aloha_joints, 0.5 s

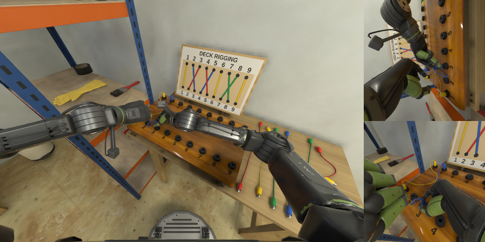R joints 62 18 -74 102 28 -58 106, 509 124 97, 4 72 -70, 100 -7 -1, 3, tips 15 34 124, 16 59 125, 7 45 63, -10 44 56, -22 42 50. L joints 81 64 -80 134 43 -55 -3, 476 172 167, 69 24 -68, -33 94 -1, 15, tips 15 -26 124, 15 -68 126, 6 -43 74, -10 -40 66, -21 -39 59. Torso joints 416. Base. Head 0 46. Camera 103 2 526, 70 0 -72, 0 -100 0
[1.412, 1.112, -1.404, 2.346, 0.748, -0.961, -0.061, 0.16, 0.015, -0.026, 0.124, 0.015, -0.068, 0.126, 0.006, -0.043, 0.074, -0.010, -0.040, 0.066, -0.021, -0.039, 0.059, 1.084, 0.311, -1.291, 1.781, 0.490, -1.018, 1.847, 0.03, 0.015, 0.034, 0.124, 0.016, 0.059, 0.125, 0.007, 0.045, 0.063, -0.010, 0.044, 0.056, -0.022, 0.042, 0.050, 0.416, 0.000, 0.000, 0.000, -0.001, 0.800]

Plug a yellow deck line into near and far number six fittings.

[1.412, 1.111, -1.404, 2.346, 0.748, -0.961, -0.061, 0.16, 0.015, -0.025, 0.125, 0.015, -0.068, 0.126, 0.006, -0.043, 0.074, -0.010, -0.040, 0.066, -0.021, -0.039, 0.059, 1.095, 0.287, -1.311, 1.764, 0.454, -1.045, 1.833, 0.00, 0.015, 0.044, 0.122, 0.017, 0.049, 0.122, 0.006, 0.045, 0.063, -0.010, 0.044, 0.055, -0.021, 0.041, 0.051, 0.416, 0.000, 0.000, 0.001, -0.001, 0.800]
